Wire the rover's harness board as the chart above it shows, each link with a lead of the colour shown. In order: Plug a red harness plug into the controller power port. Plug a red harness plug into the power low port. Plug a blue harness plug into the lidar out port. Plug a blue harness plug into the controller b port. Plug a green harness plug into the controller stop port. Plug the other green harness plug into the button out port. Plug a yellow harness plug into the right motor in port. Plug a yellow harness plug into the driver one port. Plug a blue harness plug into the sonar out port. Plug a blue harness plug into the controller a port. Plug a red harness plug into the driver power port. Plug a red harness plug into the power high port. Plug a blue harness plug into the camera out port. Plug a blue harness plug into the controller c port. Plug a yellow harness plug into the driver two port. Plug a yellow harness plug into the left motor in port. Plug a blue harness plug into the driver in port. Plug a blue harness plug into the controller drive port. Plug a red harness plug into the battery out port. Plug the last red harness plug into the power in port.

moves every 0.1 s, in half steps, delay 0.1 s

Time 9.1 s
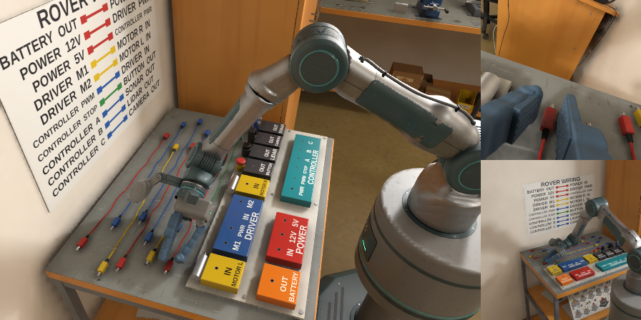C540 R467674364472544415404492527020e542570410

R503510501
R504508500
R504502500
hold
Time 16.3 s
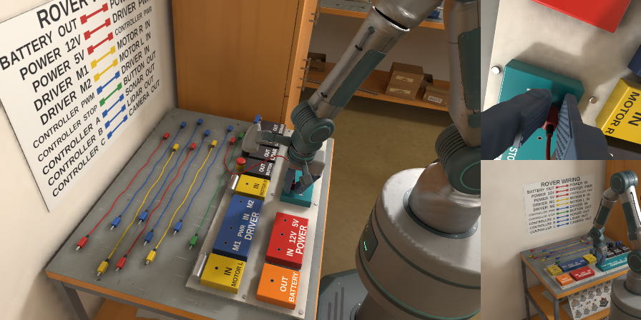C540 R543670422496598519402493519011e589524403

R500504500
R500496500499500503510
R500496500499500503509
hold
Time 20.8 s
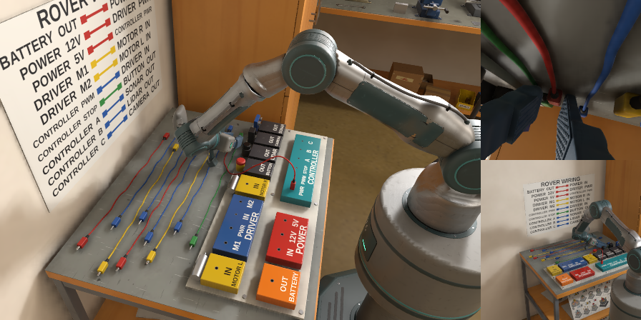C540 R503676488541551575412500548021e542577421

R504500498500500500480
hold
hold
hold
R504498498
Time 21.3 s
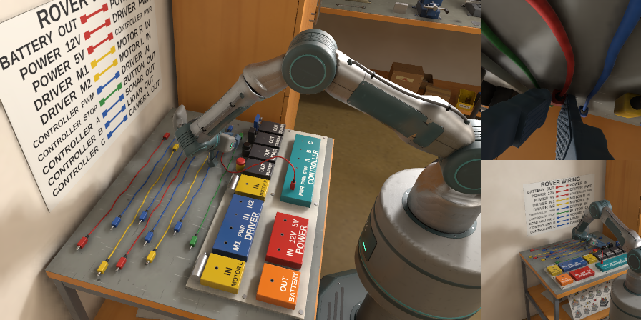C540 R503676487541551575412499548012e542576421

R503488497
R501474497
R499460492
R500458489
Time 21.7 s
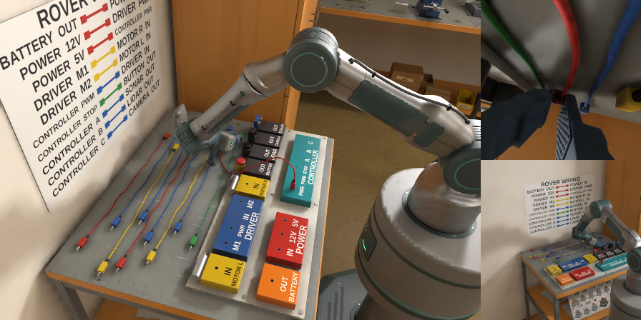C540 R503673487541551575412500548011e543573420

R500472491
hold
hold
hold
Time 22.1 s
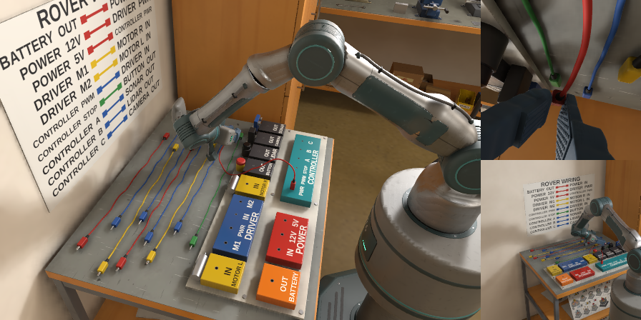C540 R503669486541551575412500548011e544571419

R494472492498498501500
R487442482496494500500
R483414471488484497500
R479398463479476492500
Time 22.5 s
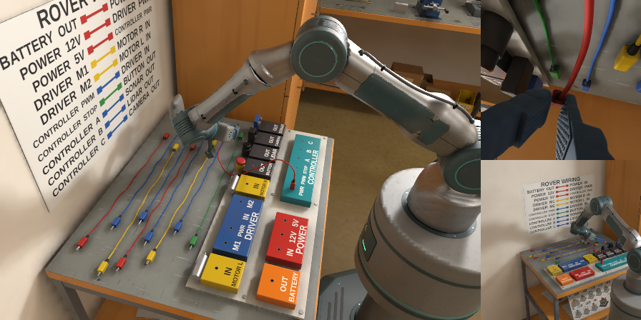C540 R501661483539553575411501545011e547563416

R477388458475470487500
R480390454473464484500
R488396448471458480500
R501404438472456475500
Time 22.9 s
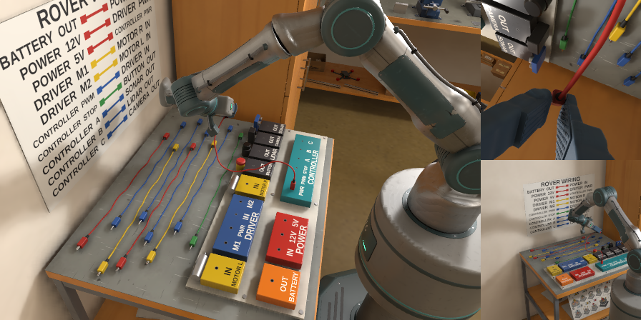C540 R497641475528562573404515524011e556550412

R517422431472452471500
R534444424473450468500
R548466422473450464500
R555484423474448461500
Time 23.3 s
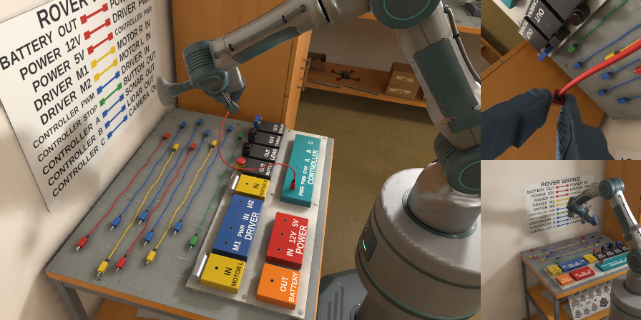C540 R501624459516573567410539479011e575531404

R561498427475448459500
R564506428475448459500
R562510428475448459500
R561512427476446460500
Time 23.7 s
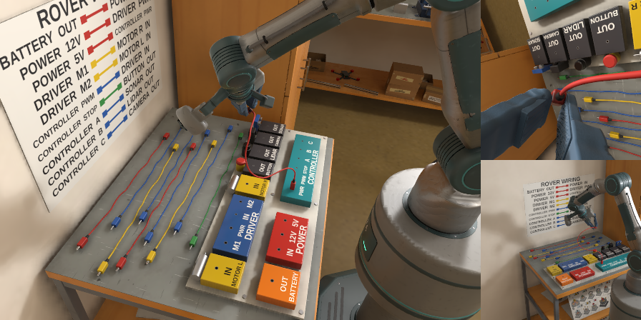C540 R513624443513579559441554440011e588524399

R559514426477444462500
R556514425477442464500
R553514422478442466500
R551514418479440468500
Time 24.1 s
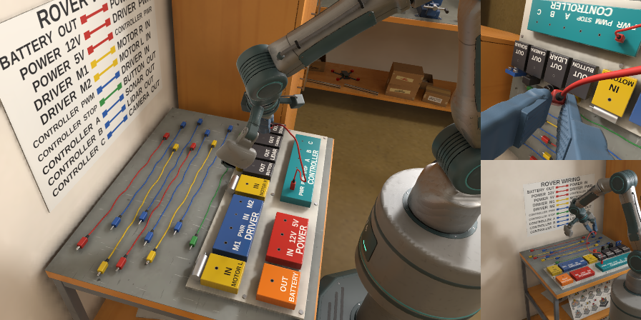C540 R524627427511585552488553416011e598520395

R547516418480440470500
R542522418480440470500
R540538423480442465500
R537558431483444462500
